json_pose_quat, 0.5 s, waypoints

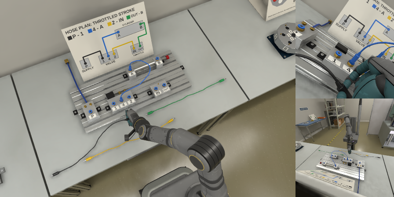R 527 130 915, 16 19 -97, 98 -15 13, 1, tips 15 29 89, 15 48 92, 6 38 53. Camera 191 247 2048, 32 -21 -92, -44 -89 4
{"arm": {"position": [0.527, 0.130, 0.915], "rotation": [0.019, -0.747, -0.653, -0.122], "gripper": 0.001, "thumb": [0.015, 0.029, 0.089], "index": [0.015, 0.048, 0.092], "middle": [0.006, 0.038, 0.053]}}

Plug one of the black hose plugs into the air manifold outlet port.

{"arm": {"position": [0.606, 0.227, 0.952], "rotation": [0.170, -0.753, -0.513, -0.375], "gripper": 0.000, "thumb": [0.016, 0.042, 0.083], "index": [0.018, 0.033, 0.082], "middle": [0.006, 0.037, 0.053]}}
